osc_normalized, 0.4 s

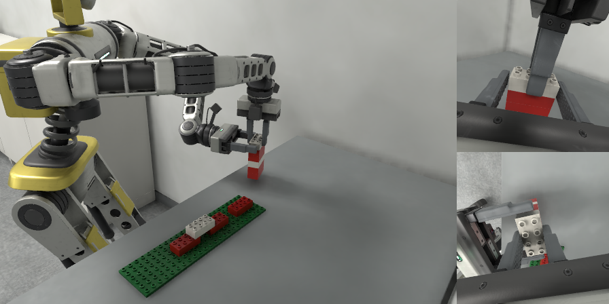R 504 23 137, 0 0 -100, 94 -35 0, 30. L 503 25 125, 94 -35 0, -35 -94 0, 71. Base. Camera 410 -898 570, 1 89 -46, 100 -1 1

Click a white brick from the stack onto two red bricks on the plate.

[0.002, 0.010, 0.116, 0.000, 0.000, 0.000, 0.99, 0.000, 0.000, 0.000, 0.000, 0.000, 0.000, -0.30, 0.000, 0.000, 0.000]
